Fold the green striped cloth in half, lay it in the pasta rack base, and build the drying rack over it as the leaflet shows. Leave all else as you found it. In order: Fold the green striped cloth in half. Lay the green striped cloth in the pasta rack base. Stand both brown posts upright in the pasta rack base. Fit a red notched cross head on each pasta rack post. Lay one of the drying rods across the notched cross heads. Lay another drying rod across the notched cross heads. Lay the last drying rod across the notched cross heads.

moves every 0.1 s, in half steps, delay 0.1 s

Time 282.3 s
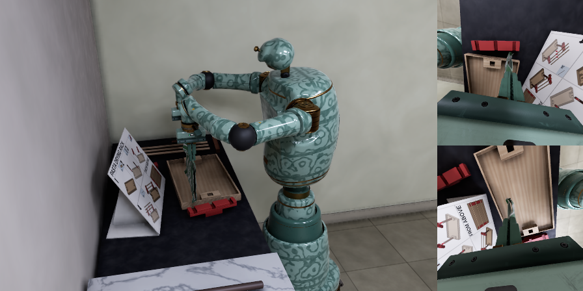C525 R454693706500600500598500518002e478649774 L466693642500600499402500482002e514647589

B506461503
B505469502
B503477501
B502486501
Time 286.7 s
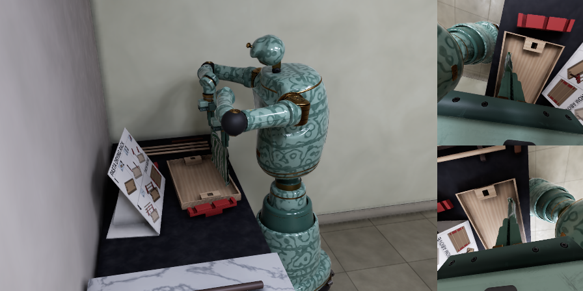C525 R485697739500600500597500525002e482647811 L501697676500600500403500475002e509642604

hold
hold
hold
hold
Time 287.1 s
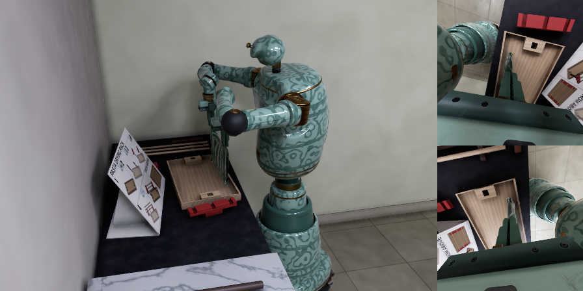C525 R485697739500600500597500525002e482647811 L501697676500600500403500475002e509642604

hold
R502506500 L502506502500498500500
R504516500 L504516502
R508532501e500532500 L508532501
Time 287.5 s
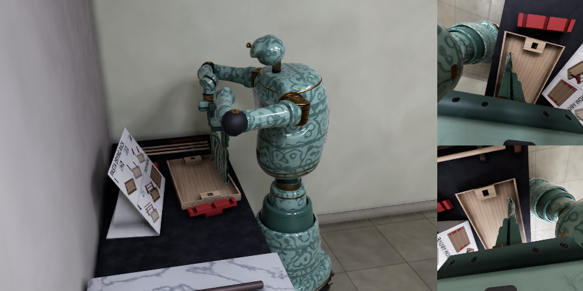C525 R485698739500600500597500525002e482647811 L502698676500600500403500474002e509642604

R506546500 L506544500
R494552497500500498500 L494552497502500498500
R479552494502498496500 L479552494504500496500
R465552491501498492500 L465550489503500492500
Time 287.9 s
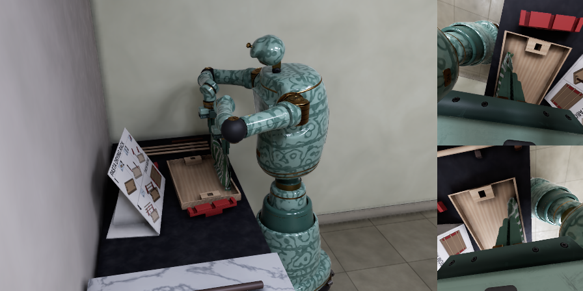C525 R484707739501600500597499525002e482655811 L501707676502600501403502475002e509649604

R455550488501500492500 L455548486501498492500
R451548486501500492500 L451548486501498492500
R451548486503500492500 L451548488503500492500
R451548484503500492500 L451548486503500492500
